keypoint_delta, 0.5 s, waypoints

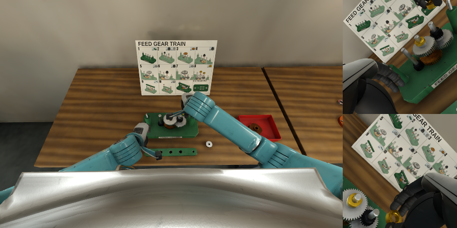R 63 529 318, 0 100 -1, -1 1 100, 20, tips 15 26 124, 24 60 125, 6 62 125. L -110 578 208, 0 100 0, 1 0 -100, 62, tips 15 -9 125, 24 -85 125, 7 -85 125. Base. Camera 697, 0 87 50, 100 0 0

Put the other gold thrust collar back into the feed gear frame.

R480522507498499516498499487t502515496i498492497m500493497 L501576471499499495499499504t500500500i500500500m500500500 B500500500
